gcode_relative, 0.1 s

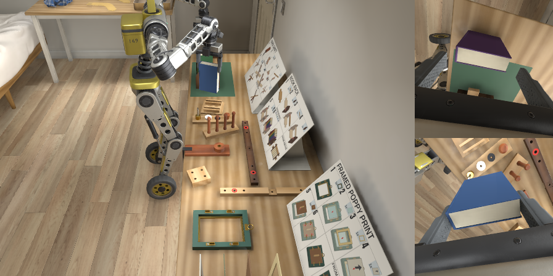R 280 -361 329, 0 0 -100, 84 -54 0, 94. L 371 380 176, 0 1 -100, 99 -13 -1, 110. Base. Camera 42 -1730 1068, 13 75 -65, 99 -16 0

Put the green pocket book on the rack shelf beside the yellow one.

T1 G91 G1 X1.1 Y4.9 Z-1.1 A0.0 B0.0 C1.5 S81.0
